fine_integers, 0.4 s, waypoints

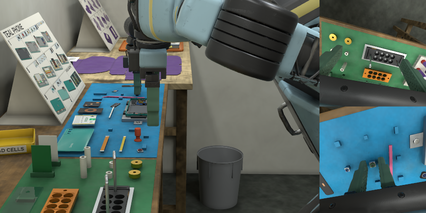R 487 -489 21, 0 0 -100, -1 100 0, 21. L 396 238 182, 1 -1 -100, -4 100 -1, 110. Base. Camera 346 1180 477, 4 -95 -29, -100 -4 0
48688,-48910,2082,108,-31388,6,2135,39575,23835,18185,-597,31347,-91,11000,0,0,0

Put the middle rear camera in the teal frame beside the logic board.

48693,-48905,2091,110,-31390,1,1521,39574,23836,18187,-598,31346,-92,11000,-8,-4,-3
